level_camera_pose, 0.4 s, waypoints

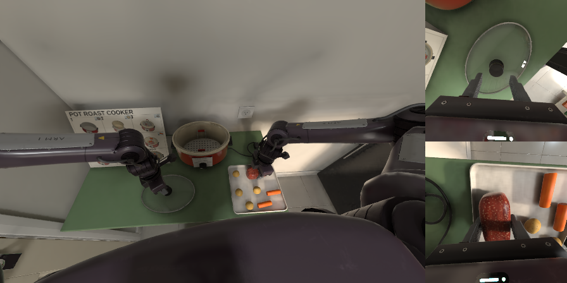R 218 656 290, 0 100 0, 20 0 -98, 54. L -212 591 199, 0 100 0, 55 0 -84, 56. Base. Head -12 54. Camera 696, 0 81 59, 100 0 0
R555664323500600500520500402054 L447648300500600500555500416056 B500500500 E500500

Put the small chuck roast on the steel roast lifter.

R548638326500600501518501402048 E501500
